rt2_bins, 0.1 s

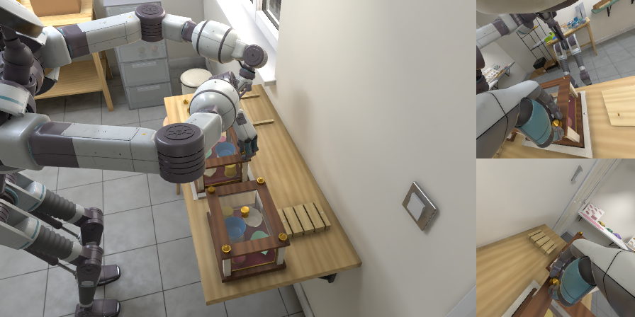R 750 -115 168, 1 0 -100, 24 -97 0, 15, tips 21 40 153, 33 76 154, 8 75 154. L 750 114 168, 0 -1 -100, 88 47 -1, 15, tips 22 -39 153, 34 -74 154, 8 -75 153. Base. Camera 473 -1040 1067, 19 69 -70, 97 -25 1

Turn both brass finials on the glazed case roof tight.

0 128 129 129 129 127 144 225 127 126 128 128 129 128 128 129 128 128 128 129 129 127 144 224 128 130 128 128 126 128 128 126 128 128 128 128
